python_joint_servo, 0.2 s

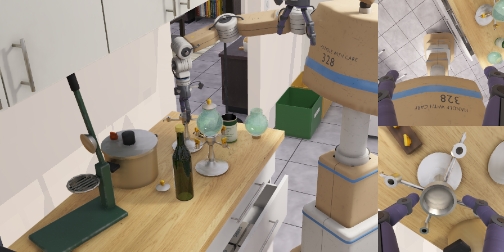R joints 81 53 -102 45 -72 10 11, 396 -573 158, 0 0 -100, 30 96 0, 65, tips 0 -41 146, 0 41 146. L joints 165 -18 -130 68 -5 89 -43, 281 -43 606, 0 0 -100, 0 -100 0, 126, tips 0 75 146, 0 -74 147. Torso joints 756. Base. Camera 1338 1062 1082, -45 -77 -46, -85 53 -6
right.servo_j([1.405, 0.933, -1.787, 0.780, -1.251, 0.175, 0.186])
right.gripper.move(0.065)
right.move_thumb(0.000, -0.041, 0.146)
right.move_index(0.000, 0.041, 0.146)
left.servo_j([2.885, -0.314, -2.274, 1.179, -0.087, 1.559, -0.749])
left.gripper.move(0.126)
left.move_thumb(0.000, 0.075, 0.146)
left.move_index(0.000, -0.074, 0.147)
torso.move(0.756)
base.move(0.000, 0.000, 0.000)

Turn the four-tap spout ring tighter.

right.servo_j([1.449, 0.929, -1.900, 0.810, -1.205, 0.234, -0.243])
